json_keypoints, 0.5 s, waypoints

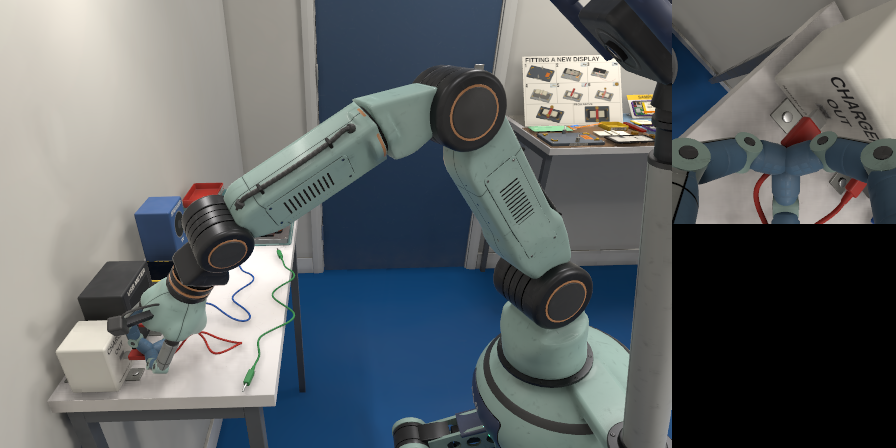R 618 110 42, 54 -6 -84, 29 -92 25, 0, tips 0 -5 133, 5 4 132, -7 5 133. Base. Camera 352 607 516, -3 -88 -47, -100 4 -2
{"arm": {"points": [553.8, 117.4, 142.6, 615.4, 119.6, 39.2, 621.3, 101.2, 44.2], "thumb": [0.0, -4.8, 132.7], "index": [5.1, 4.5, 131.8], "middle": [-6.6, 5.2, 133.2]}, "base": [0.0, 0.0, 0.000]}

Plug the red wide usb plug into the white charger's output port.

{"arm": {"points": [561.7, 117.6, 142.8, 619.5, 132.2, 36.1, 633.1, 89.1, 47.8], "thumb": [0.0, 17.5, 110.9], "index": [-18.7, -11.3, 101.6], "middle": [22.3, -12.6, 98.3]}, "base": [-0.5, -0.1, 0.000]}
